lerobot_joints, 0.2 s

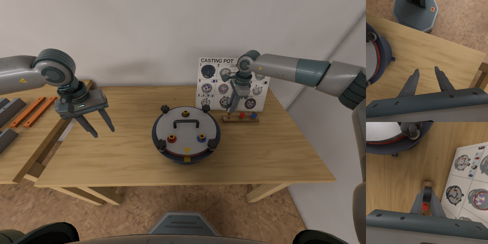R joints 91 39 -98 89 -90 83 -42, 672 -248 97, 1 0 -100, 100 4 1, 21. L joints 102 66 -96 132 -83 90 -86, 443 322 181, 0 0 -100, -48 88 0, 52. Torso joints 642. Base. Camera 133 2 604, 65 2 -76, 2 -100 0
{"right_j1.pos": 90.9, "right_j2.pos": 38.6, "right_j3.pos": -97.6, "right_j4.pos": 88.5, "right_j5.pos": -89.6, "right_j6.pos": 82.8, "right_j7.pos": -42.2, "right_grip.pos": 17, "left_j1.pos": 101.8, "left_j2.pos": 65.7, "left_j3.pos": -96.0, "left_j4.pos": 131.9, "left_j5.pos": -83.3, "left_j6.pos": 90.0, "left_j7.pos": -85.6, "left_grip.pos": 41, "t1.pos": 642.3, "forward.pos": 0.0, "left.pos": 0.0, "turn_left.pos": 0.0}

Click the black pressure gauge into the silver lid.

{"right_j1.pos": 96.3, "right_j2.pos": 35.9, "right_j3.pos": -95.3, "right_j4.pos": 91.2, "right_j5.pos": -85.2, "right_j6.pos": 88.3, "right_j7.pos": -37.4, "right_grip.pos": 0, "left_j1.pos": 102.0, "left_j2.pos": 65.7, "left_j3.pos": -95.9, "left_j4.pos": 131.8, "left_j5.pos": -83.1, "left_j6.pos": 90.2, "left_j7.pos": -85.6, "left_grip.pos": 41, "t1.pos": 641.5, "forward.pos": -0.1, "left.pos": 0.1, "turn_left.pos": 0.0}
